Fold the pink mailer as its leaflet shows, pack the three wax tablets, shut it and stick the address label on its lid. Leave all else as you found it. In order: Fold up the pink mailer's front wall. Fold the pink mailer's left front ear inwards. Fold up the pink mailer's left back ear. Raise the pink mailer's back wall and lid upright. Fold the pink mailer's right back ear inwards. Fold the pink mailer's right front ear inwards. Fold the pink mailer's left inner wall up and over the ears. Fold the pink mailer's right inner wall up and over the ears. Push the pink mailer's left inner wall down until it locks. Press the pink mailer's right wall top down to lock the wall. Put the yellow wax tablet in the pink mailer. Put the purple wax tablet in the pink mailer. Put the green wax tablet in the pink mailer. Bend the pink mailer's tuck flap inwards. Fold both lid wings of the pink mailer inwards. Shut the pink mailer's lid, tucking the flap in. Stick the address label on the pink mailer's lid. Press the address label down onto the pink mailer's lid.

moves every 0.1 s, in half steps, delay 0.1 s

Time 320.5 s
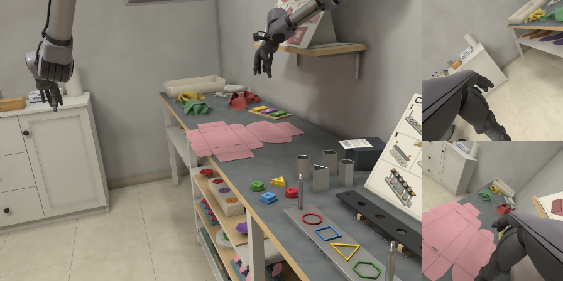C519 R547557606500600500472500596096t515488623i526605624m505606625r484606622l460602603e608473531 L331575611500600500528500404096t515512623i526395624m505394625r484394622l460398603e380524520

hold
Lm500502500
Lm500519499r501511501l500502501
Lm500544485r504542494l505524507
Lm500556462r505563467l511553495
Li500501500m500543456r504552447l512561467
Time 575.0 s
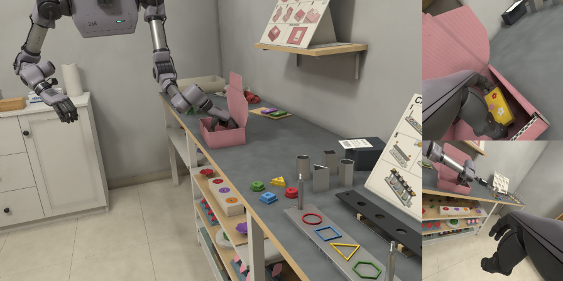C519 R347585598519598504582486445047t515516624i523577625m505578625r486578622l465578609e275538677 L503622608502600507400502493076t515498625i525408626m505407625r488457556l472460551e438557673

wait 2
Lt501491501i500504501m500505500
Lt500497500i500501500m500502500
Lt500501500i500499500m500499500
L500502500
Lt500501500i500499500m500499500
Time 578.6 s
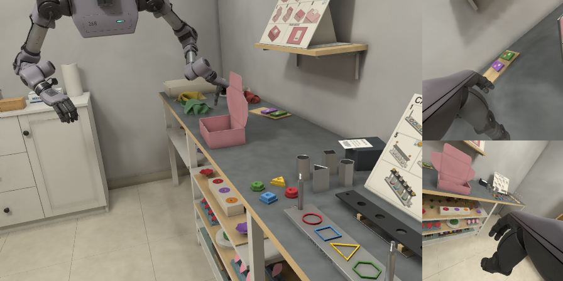C519 R347585598519598504582486445047t515516624i523577625m505578625r486578622l465578609e275538677 L516606702500600507407502464091t514506625i525400626m505400625r489460566l473462559e472517758

L639516537500490500500
L637516530500488500500
L641516520501486499500
L639514503501484499500
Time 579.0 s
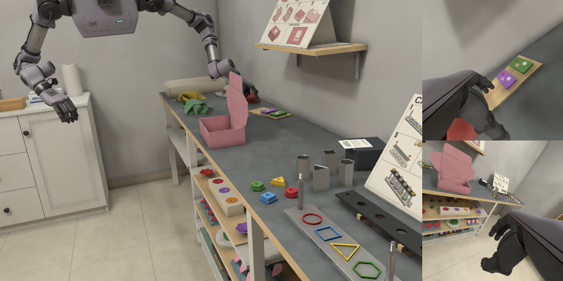C519 R347585598519598504582486445047t515516624i523577625m505578625r486578622l465578609e275538677 L546609709499600507411502455091t514506625i525400626m505400625r489460566l473462559e489510749

L630514489501482499500
L582510486501488499500
hold
L497504500
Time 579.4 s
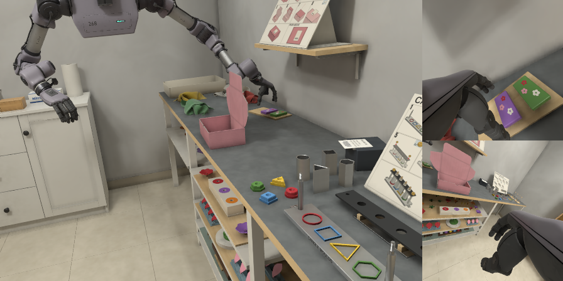C519 R347585598519598504582486445047t515516624i523577625m505578625r486578622l465578609e275538677 L564611707498600507415502448091t514506625i525400626m505400625r489460566l473462559e490520739

hold
L501506499t501503500i500498500m500498500
L513528504t501505499i500496499m500495500
L521552510500502500500
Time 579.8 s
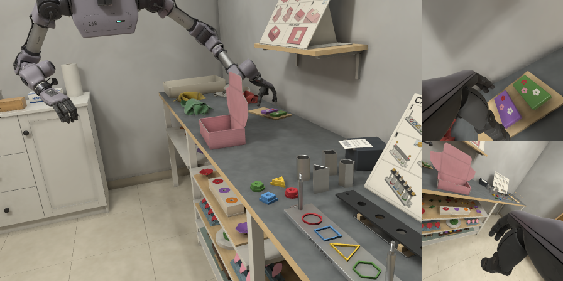C519 R347585598519598504582486445047t515516624i523577625m505578625r486578622l465578609e275538677 L564612708499600508415503448094t515508624i526398626m505399625r489460566l473462559e489522739

L514556506
L504544501
L500522500i500499500
hold
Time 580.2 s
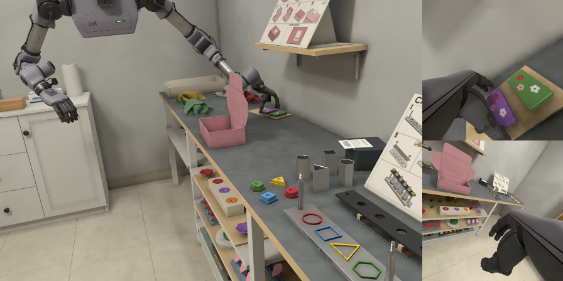C519 R347585598519598504582486445047t515516624i523577625m505578625r486578622l465578609e275538677 L566622709498600508414502449096t515511623i526396625m505395625r489460566l473462559e485532731

hold
hold
L499502499t500499500i500503501m500501500
Lt500496501i500504501m500505500
L500500500t500495501i499505501
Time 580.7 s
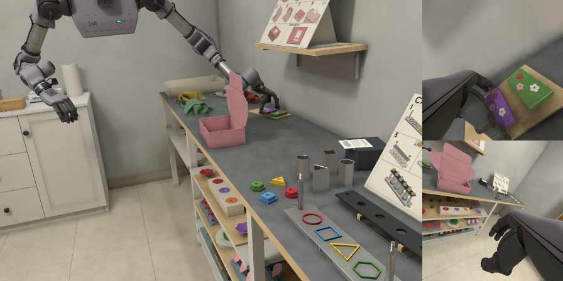C519 R347585598519598504582486445047t515516624i523577625m505578625r486578622l465578609e275538677 L566622709499600508414503449096t515511624i526396625m505395625r489460566l473462559e484533730

Lt500493501i500504500m500505500
Li500504500m500505500
Lt499496500i500503500m500505500
Lt499497500i500504500m500505500
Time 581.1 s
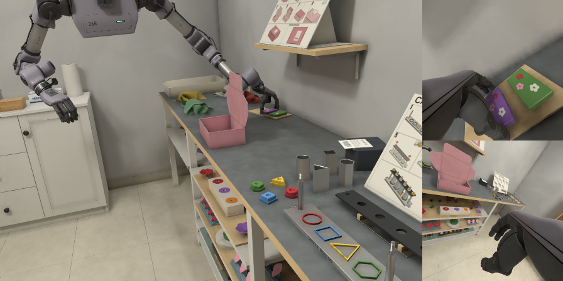C519 R347585598519598504582486445047t515516624i523577625m505578625r486578622l465578609e275538677 L566622709499600508414503449085t516503625i525403626m505402625r489460566l473462559e484533730

Lt500497500m500505500
Lt500497500i500503500m500505500
Lt500497500i500503500m500505500
Lt500502500i500503500m500499500
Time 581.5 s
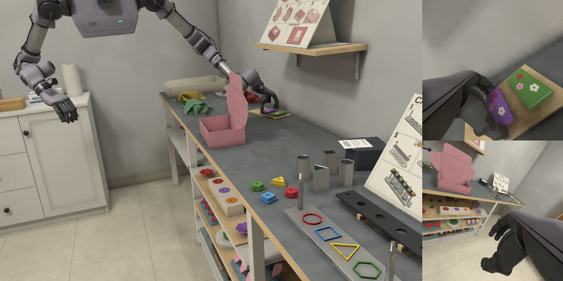C519 R347585598519598504582486445047t515516624i523577625m505578625r486578622l465578609e275538677 L566622709499600508414503449079t515500625i525406626m505407625r489460566l473462559e484533730

Li500503500m500499500
Lt500498500i500499500m500501500
Lt500492501i500501500m500504500r500500499
Lt500488501i500503501m500506500r500500497l500500497
